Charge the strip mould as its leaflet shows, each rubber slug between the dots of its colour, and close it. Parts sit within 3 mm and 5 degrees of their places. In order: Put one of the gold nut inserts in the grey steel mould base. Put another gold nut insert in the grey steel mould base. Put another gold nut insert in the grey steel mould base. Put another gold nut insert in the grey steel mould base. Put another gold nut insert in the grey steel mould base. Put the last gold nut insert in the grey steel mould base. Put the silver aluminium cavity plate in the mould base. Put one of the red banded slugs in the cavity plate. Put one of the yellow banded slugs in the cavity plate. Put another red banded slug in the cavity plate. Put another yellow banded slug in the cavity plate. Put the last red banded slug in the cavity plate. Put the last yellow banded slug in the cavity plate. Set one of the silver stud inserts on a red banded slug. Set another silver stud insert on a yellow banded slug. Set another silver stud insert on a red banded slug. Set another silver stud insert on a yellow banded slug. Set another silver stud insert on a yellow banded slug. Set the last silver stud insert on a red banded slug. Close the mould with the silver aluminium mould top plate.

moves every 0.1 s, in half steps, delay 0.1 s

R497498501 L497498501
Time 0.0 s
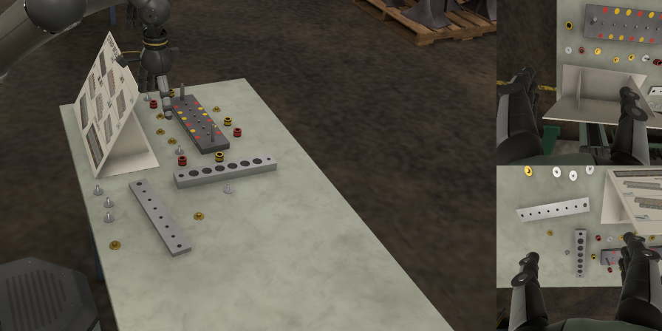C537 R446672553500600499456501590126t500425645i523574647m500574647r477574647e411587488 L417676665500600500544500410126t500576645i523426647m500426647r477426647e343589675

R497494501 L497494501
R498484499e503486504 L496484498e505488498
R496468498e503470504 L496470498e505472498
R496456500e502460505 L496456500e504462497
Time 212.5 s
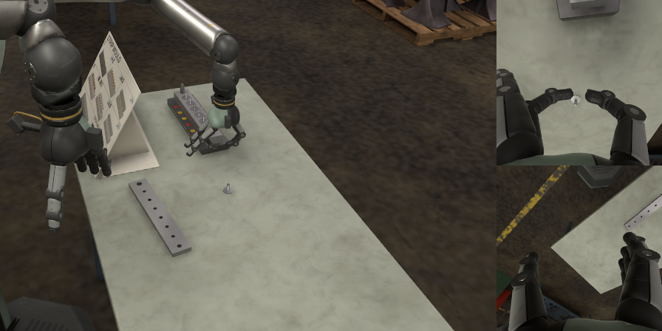C537 R430642423500600499519501598126t500425645i523574647m500574647r477574647e363557392 L487725574499600500596501528017t500518629i523401632m500484631r477398630e429618608

L519524417
L512520434
L508518459
L503520477
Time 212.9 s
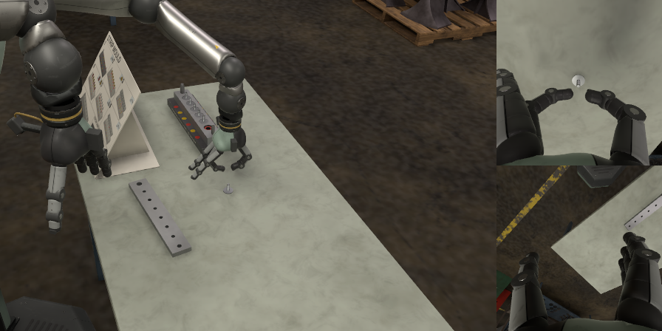C537 R430642423500600500519501598126t500425645i523574647m500574647r477574647e363557392 L492730557499600500596500528017t500518629i523401632m500484631r477398630e435624591

L499516488
L499510493
L498506499
hold
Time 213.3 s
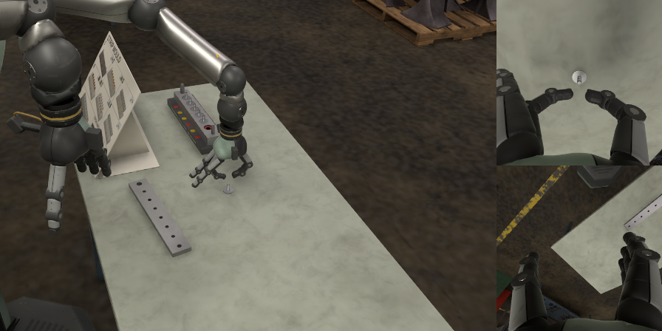C537 R430642423500600499519501598126t500425645i523574647m500574647r477574647e363557392 L492734554500600500596500528017t500518629i523401632m500484631r477398630e435626586

L497498501
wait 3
L496498503
hold
hold
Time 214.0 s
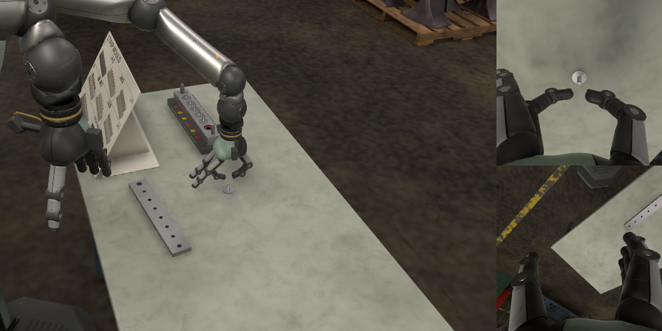C537 R430642423500600500519501598126t500425645i523574647m500574647r477574647e363557392 L492734554500600500596500528017t500518629i523401632m500484631r477398630e435627586

hold
L495518504
L494538506
L494542503
L497536501
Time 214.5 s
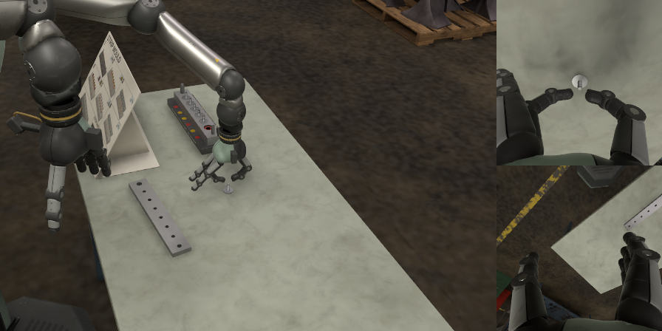C537 R430642423500600499519501598126t500425645i523574647m500574647r477574647e363557392 L492739555500600500596500528017t500518629i523401632m500484631r477398630e435629585

L497528501
L497518501
hold
hold
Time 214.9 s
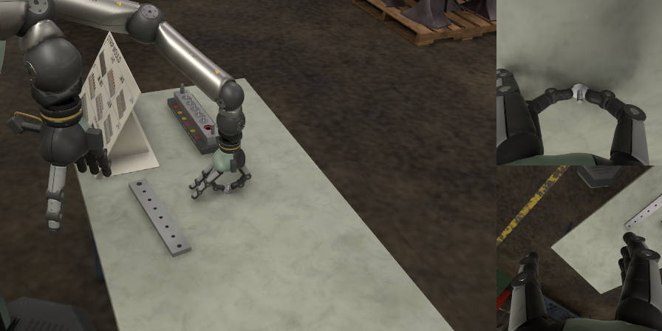C537 R430642423500600499519501598126t500425645i523574647m500574647r477574647e363557392 L492745555500600500596500528017t500518629i523401632m500484631r477398630e434633581

hold
Lt500496500i500497497m500504500
Lt500495500m500505500
Lm500505500
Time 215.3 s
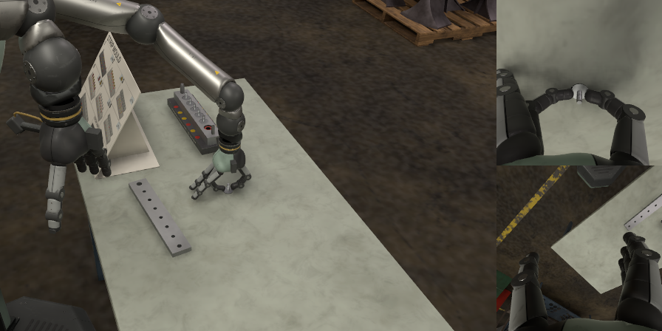C537 R430642423500600500519501598126t500425645i523574647m500574647r477574647e363557392 L492745555500600500596500528013t500516629i523401632m500485631r477398630e434634581

Lt500496500m500505500
Lt500496500m500505500
Lm500505500
Lt500500499m500502498
Lt500499498i500499499m500504497r500504503
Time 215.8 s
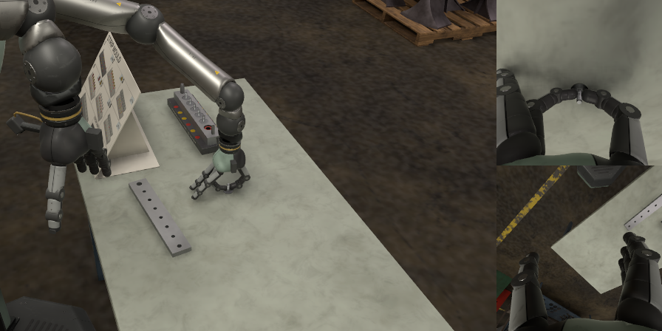C537 R430642423500600500519501598126t500425645i523574647m500574647r477574647e363557392 L492745555500600500596500528004t500512630i523401633m500490632r477398630e434634581

Li500502502r500505505
Lt500497498i500503503m500505497r500506505
Li500503502r500506505
Li500503502m500505498r500506505
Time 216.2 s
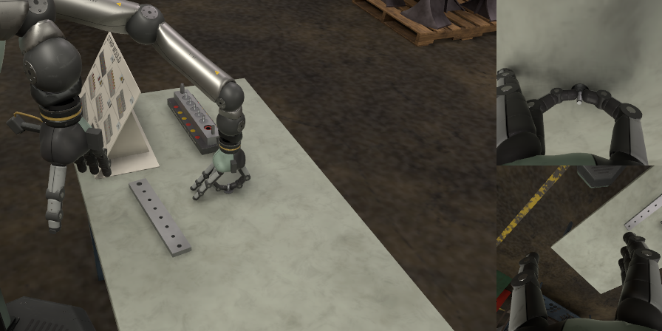C537 R430642423500600500519501598126t500425645i523574647m500574647r477574647e363557392 L492745555500600500596500528004t500512629i523404635m500491630r477402633e434634581

Li500503502r500507505
L497494501r500505504
L498486504r500503502
L498470508
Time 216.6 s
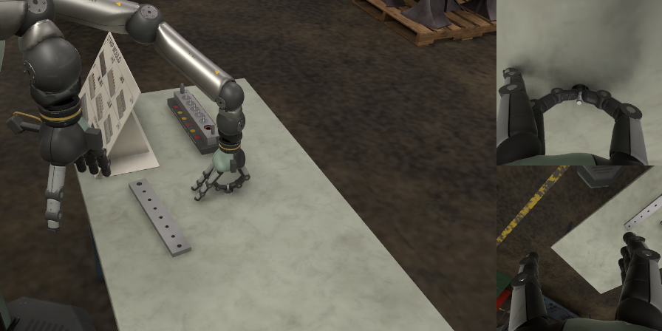C537 R430642423500600500519501598126t500425645i523574647m500574647r477574647e363557392 L492745555499600500596501528003t500512629i523409638m500491631r477408638e434633581

L494450515
L486438535i500497498m500505497r500501501
L480432559
L475434577e480450580
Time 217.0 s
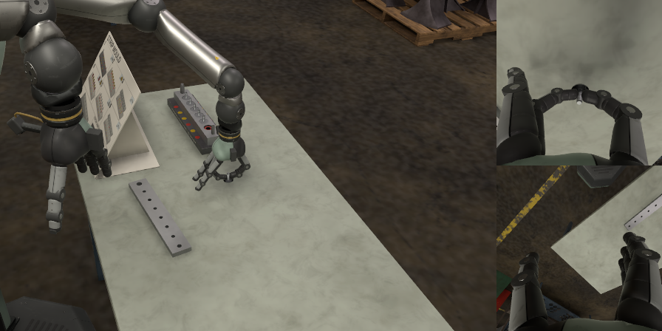C537 R430642423500600500519501598126t500425645i523574647m500574647r477574647e363557392 L491737557500600500596500528003t500512629i523412640m500491631r477410639e434627591

L472446587r500499499
L471454593
L471462593
L470468595
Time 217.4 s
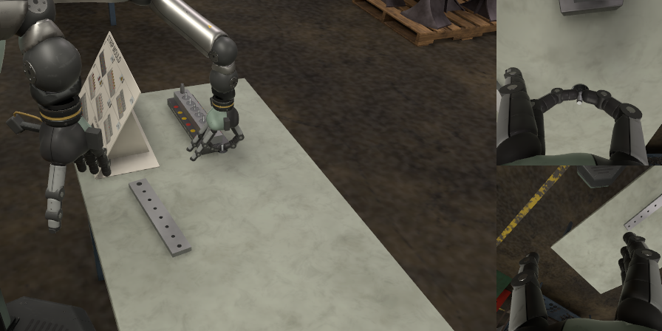C537 R430642423500600500519501598126t500425645i523574647m500574647r477574647e363557392 L485723577500600500596500528003t500512629i523410639m500492630r477412641e428618610

L468474599
L468484599
L468496599
L467512591
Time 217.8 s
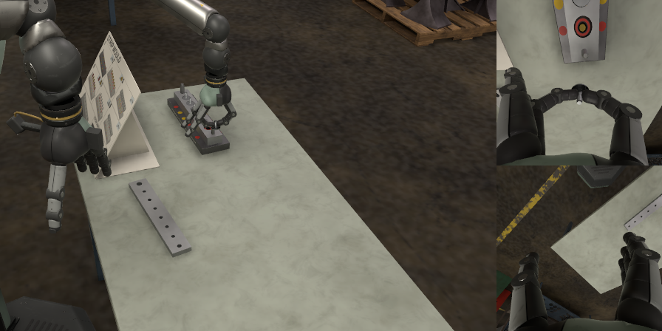C537 R430642423500600500519501598126t500425645i523574647m500574647r477574647e363557392 L479718598500600500596500528003t500512629i523410639m500492630r477413641e418614625

L470528577
L481536553
L490538527
L495534509
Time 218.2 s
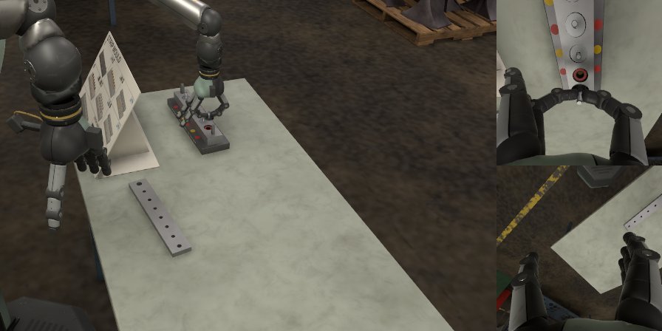C537 R430642424500600499519501598126t500425645i523574647m500574647r477574647e363557392 L474723615500600500596500528003t500512629i523410639m500492630r477413641e411616632

L496526500
L496514498
hold
hold
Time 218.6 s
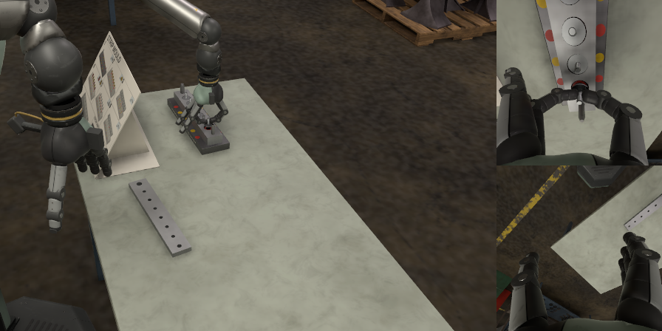C537 R430642423500600499519501598126t500425645i523574647m500574647r477574647e363557392 L473730617499600500596501528003t500512629i523410639m500492630r477413641e412619631

hold
hold
hold
L499498497
L500498496
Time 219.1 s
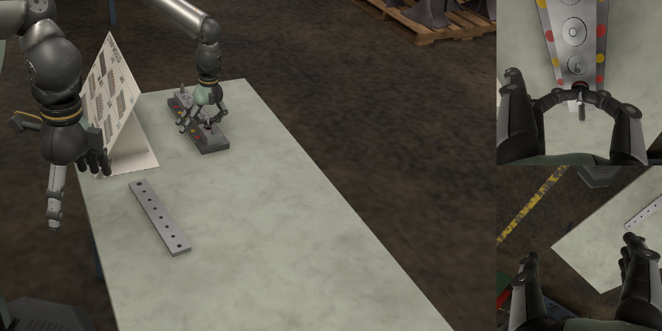C537 R430642424500600499519501598126t500425645i523574647m500574647r477574647e363557392 L473730617500600500596500528003t500512629i523410639m500492630r477413641e412619631

hold
hold
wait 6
L496502500
L495506502
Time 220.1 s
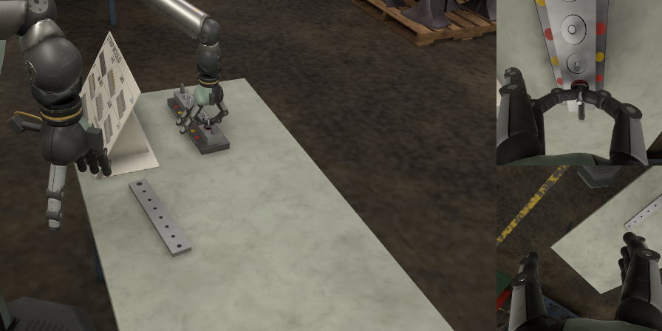C537 R430642423500600499519501598126t500425645i523574647m500574647r477574647e363557392 L474730616500600500596500528003t500512629i523410639m500492630r477413641e412619631

L495510502
L496512498
L496508498
hold
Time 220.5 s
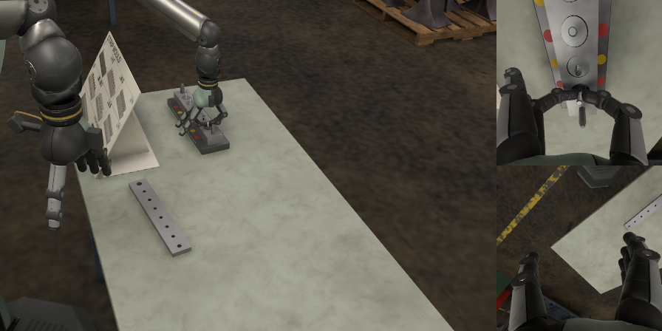C537 R430642424500600499519501598126t500425645i523574647m500574647r477574647e363557392 L473732617500600500596500528003t500512629i523410639m500492630r477413641e412620630

hold
hold
L498498499
Lt500499500i500499500m500503499r500498499
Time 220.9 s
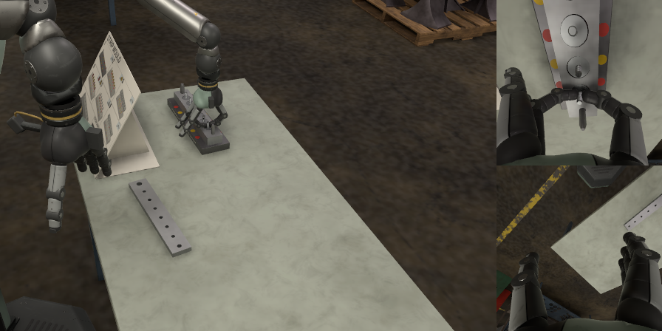C537 R430642423500600499519501598126t500425645i523574647m500574647r477574647e363557392 L473733617500600500596500528003t500512629i523410639m500492630r477413641e412620630

L498496499t500501500m500501500r500499500
Lm500499500
Li500500501
Lt500501499m500499499
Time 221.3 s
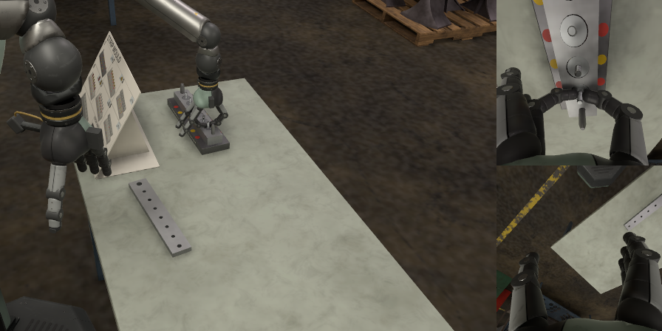C537 R430642423500600499519501598126t500425645i523574647m500574647r477574647e363557392 L473733617500600500596500528005t500513629i523410639m500491631r477413641e412620630

Li500499500m500498500r500498499
Lt500506500m500494500r500497498
L496496498501502498500i500493495m500494500r500493495
L496490498t500504501i500491493r500493495
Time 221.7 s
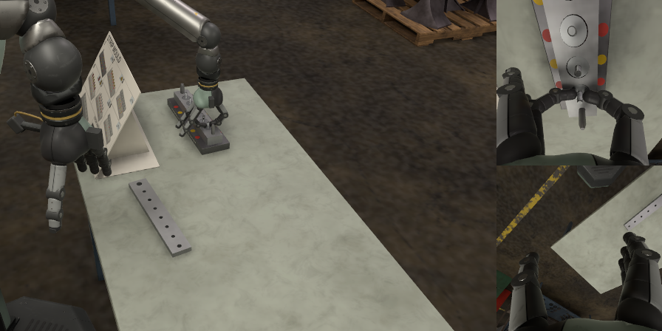C537 R430642424500600499519501598126t500425645i523574647m500574647r477574647e363557392 L473733617500600500596500528010t500515628i523410639m500488631r477413641e412620630

L498480499t500501500i500492493r500492494e503486499
L498470499i500494495r500492493
L498462499i500496496r500492493
L496460498r500494495
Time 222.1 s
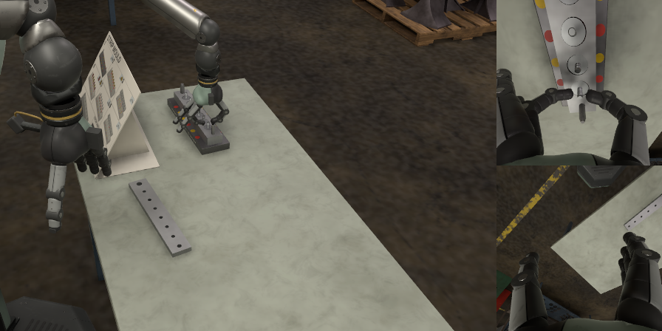C537 R430642424500600499519501598126t500425645i523574647m500574647r477574647e363557392 L473729617500600500596500527017t500519629i523400632m500484631r477404635e411617631

L498462499i500499499r500496497
L498472499i500496496
Li500496496
L498496499
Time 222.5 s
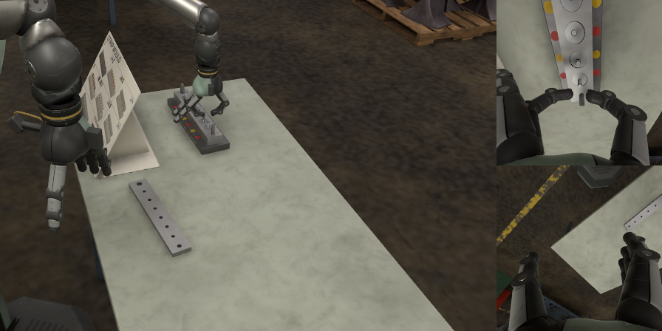C537 R430642424500600499519501598126t500425645i523574647m500574647r477574647e363557392 L473722617500600500596500527017t500519629i523400632m500484631r477397629e410614633

Li500496496
Li500496496
Lt500502503i500497498m500498503r500501501
Lt500513512i500504503m500486511r500508506
Lt500532518i500512508m500465517r500518512
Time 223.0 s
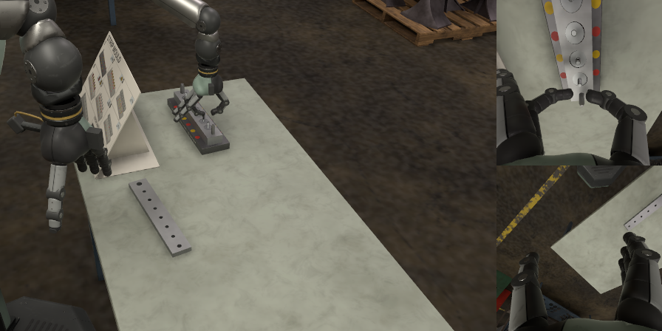C537 R430642424500600499519501598126t500425645i523574647m500574647r477574647e363557392 L473722617500600500596500527018t500519629i523400632m500483631r477398630e410614633

Lt500546514i500520513m500456513r500520513
Lt500544505i500521512m500462505r500520511
Li500515507
Lt500515497m500487498
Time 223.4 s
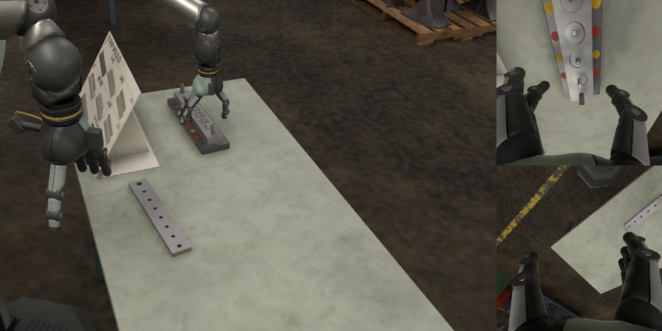C537 R430642424500600499519501598126t500425645i523574647m500574647r477574647e363557392 L473722617500600500596500527104t500561648i523418643m500439649r477419644e410614633

Lr500503501
hold
L496496482500498500500t500498499i500503500m500503499r500504500
L495498454500496500500t500494500i500507500m500507500r500507500
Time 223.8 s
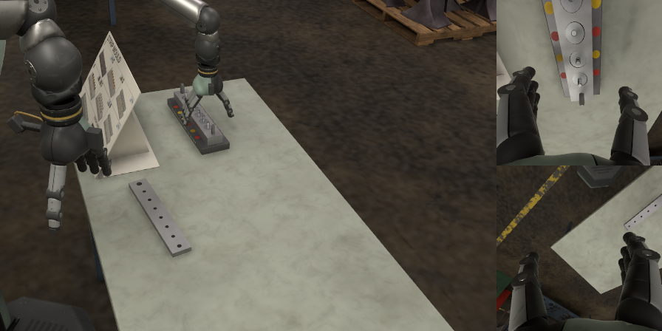C537 R430642424500600499519501598126t500425645i523574647m500574647r477574647e363557392 L473722617500600500596500527126t500575645i523426647m500426647r477426647e410614633

L492500426500494500500t500491500i500509500m500510500r500509500
L489500406500494500500t500490500i500510500m500510500r500510500
L484500398500494500500t500491500i500510500m500510500r500510500
L480502397500492500500t500492499i500510499m500510499r500510499
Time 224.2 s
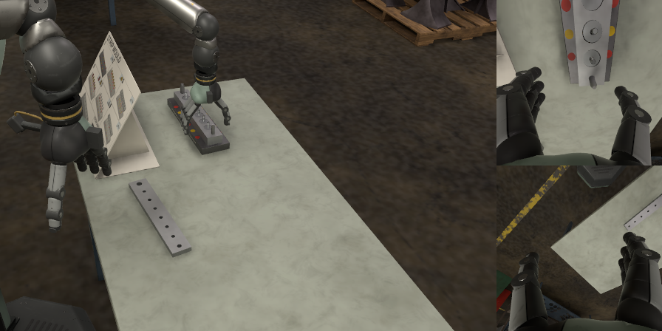C537 R430642424500600499519501598126t500425645i523574647m500574647r477574647e363557392 L472722602500600500595500531111t500566646i523437647m500438647r477437647e413615630

L477502399500492500500t500494499i500511499m500510499r500510499e533502463
L475502398499492502500t500494500i500511500m500510500r500510500
L472504399497492501500t500493500i500506501m500505500r500505500
L467508401498492499500t500492500i500505501m500505500r500505500
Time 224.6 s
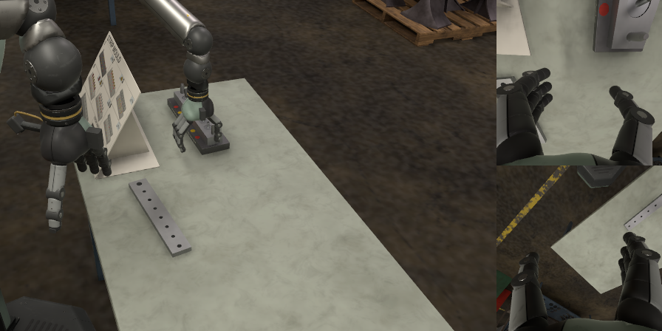C537 R430642423500600499519501598126t500425645i523574647m500574647r477574647e364557392 L468723583500600500593500536092t500558645i523448646m500449646r477448646e419616623

L463508403500492500500t500491500i500503500r500504500
L461506402500494500500t500499500r500502500
L459508403500494500500r500501500e531516446
L458508405500492500500t500499500r500501500e532514440
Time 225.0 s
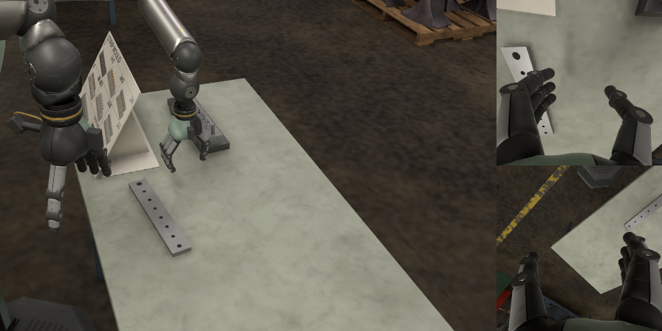C537 R430642423500600499519501598126t500425645i523574647m500574647r477574647e363557392 L460725559500600500591500542079t500551645i523455647m500454646r477454647e425620614

L458508405499492502500e531518433
L458508408500492500500t500495500i500502500m500502500r500502500e528520431
L464508419500494500500t500498500i500500501m500501500r500501500e522518437
L469504434498496499500t500498500i500501500e516514448
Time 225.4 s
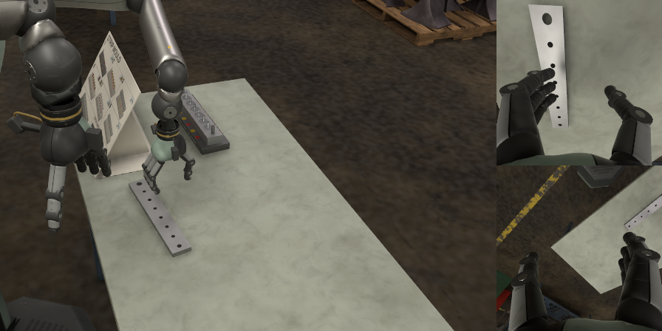C537 R430642423500600499519501598126t500425645i523574647m500574647r477574647e363557392 L451727538500600500588500547077t500550645i523455647m500455646r477455647e431624601

L478502452498496499500t500498500i500499500m500499500
L484502466
L489502478499498502500
L491500486
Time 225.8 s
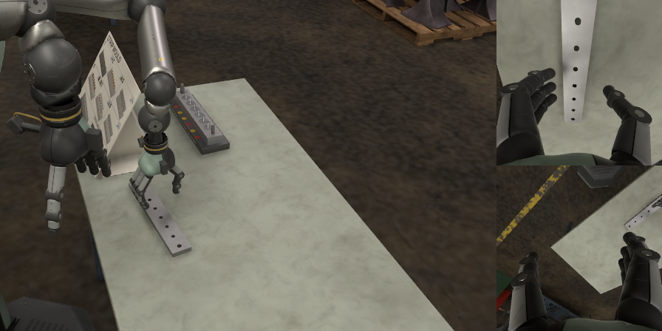C537 R430642423500600500519501598126t500425645i523574647m500574647r477574647e363557392 L447728526500600500587500550075t500548645i523455647m500455646r477455647e434626592

L493500492
hold
hold
hold
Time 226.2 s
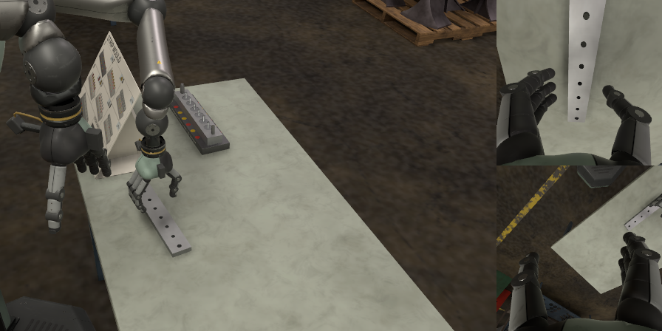C537 R430642423500600500519501598126t500425645i523574647m500574647r477574647e363557392 L446728524500600500586501550075t500547645i523455647m500455646r477455647e434627590

hold
hold
L500498504
L499498506
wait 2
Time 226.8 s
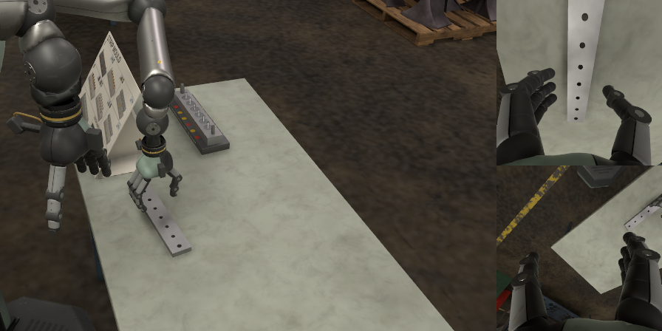C537 R430642423500600500519501598126t500425645i523574647m500574647r477574647e363557392 L446728524500600499586501550075t500547645i523455647m500455646r477455647e434627590

hold
L497522501501500498500
L498544504
L498552504
L498550504
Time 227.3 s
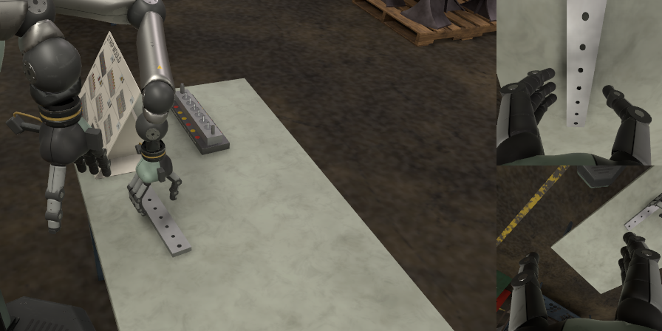C537 R430642423500600500519501598126t500425645i523574647m500574647r477574647e363557392 L446733525500600500586500550075t500547645i523455647m500455646r477455647e434629589

L498538504
L499524502
L498510499
hold
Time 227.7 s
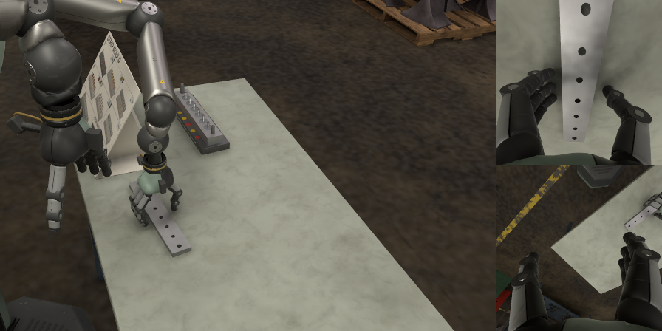C537 R430642423500600500519501598126t500425645i523574647m500574647r477574647e363557392 L446741525500600500586500550075t500547645i523455647m500455646r477455647e433634588

Lr500499500
hold
L499502502501500498500i500502500m500502500r500502500
Lt500496499i500505500m500505500r500505500
hold
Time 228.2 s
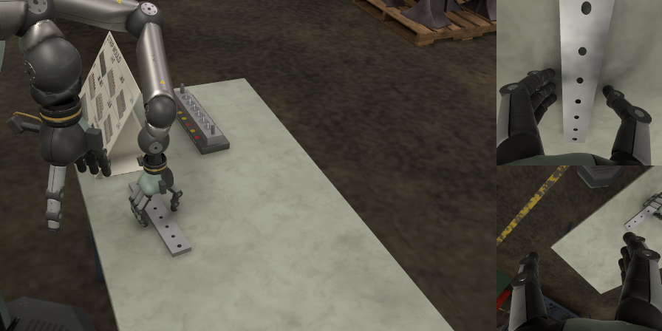C537 R430642423500600500519501598126t500425645i523574647m500574647r477574647e363557392 L446742525500600500587500550075t500547645i523455646m500455646r477456646e433634588

Lt500496500i500505500m500505500r500505500
Lt500495500i500505500m500505500r500505500
Lt500495500i500505500m500505500r500505500
Lt500495500i500505500m500505500r500505500
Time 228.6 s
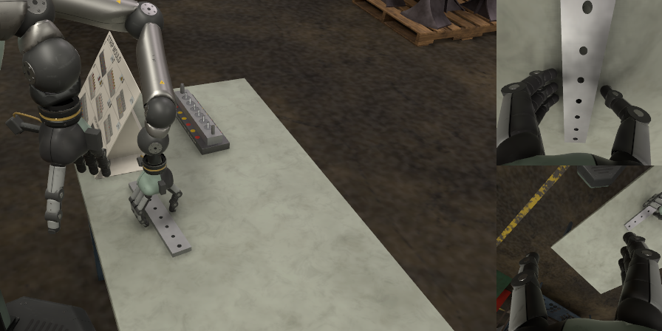C537 R430642423500600500519500598126t500425645i523574647m500574647r477574647e363557392 L446742524500600500587500550066t500543645i523459646m500459646r477460646e433634588

Lt500495500i500505500m500505500r500505500
Lt500495500i500505500m500505500r500505500
Lt500495500i500505500m500505500r500505500
Lt500495500i500505500m500505500r500505500
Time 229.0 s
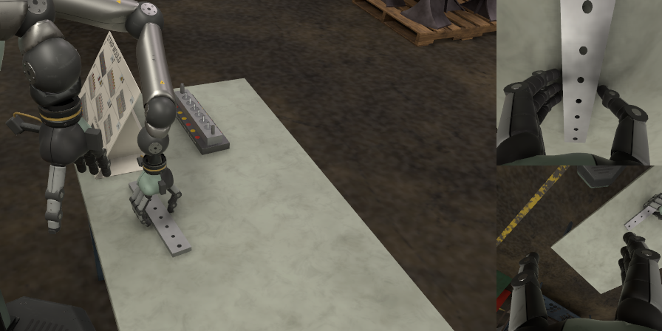C537 R430642423500600500519500598126t500425645i523574647m500574647r477574647e363557392 L446742524500600500587500550057t500537645i523463646m500464646r477464646e433634588

Lt500495500i500505500m500505500r500505500
L498502504t500495500m500505500
Lt500501500i500505500m500500501r500499500
Lt500501500m500499500r500499500
Lt500494499i500502500m500502500r500503500
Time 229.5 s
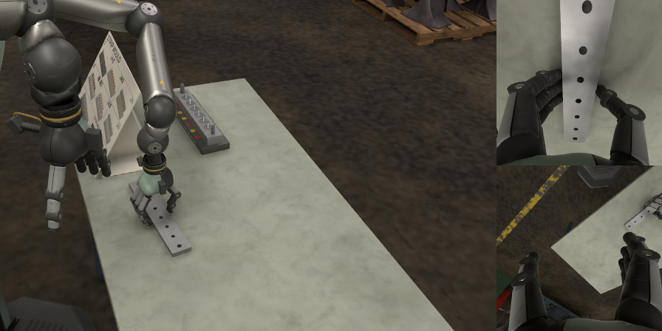C537 R430642423500600500519501598126t500425645i523574647m500574647r477574647e363557392 L446742524500600500587500550050t500534645i523467646m500467646r477467646e433634588

Lt500482496i500506499m500507499r500509499
Lt500473492i500512498m500513498r500514498
Lt500473491i500514497m500515497r500514497
Lt500473491i500515497m500516497r500516497
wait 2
L498490504
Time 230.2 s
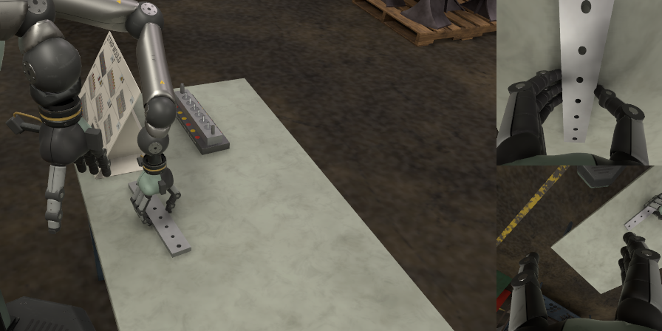C537 R430642423500600500519500598126t500425645i523574647m500574647r477574647e363557392 L446742524500600500587500550046t500532645i523468646m500468646r477468646e433634588

L499476506
L503454511
L503438524
L508430549e497452548
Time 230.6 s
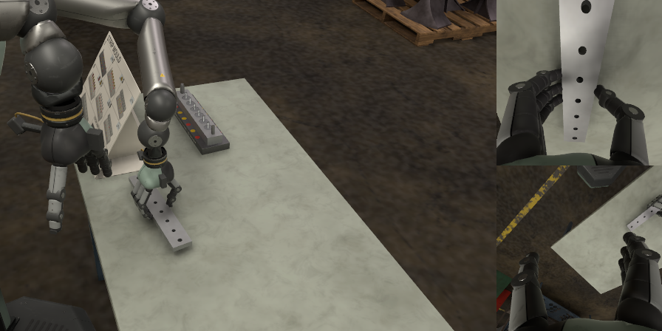C537 R430642423500600500519501598126t500425645i523574647m500574647r477574647e363557392 L446736526500600500587500550046t500532645i523468646m500468647r477468647e433632590

L514430576500502500500
L521438593
L521450597
L522456600500502500500
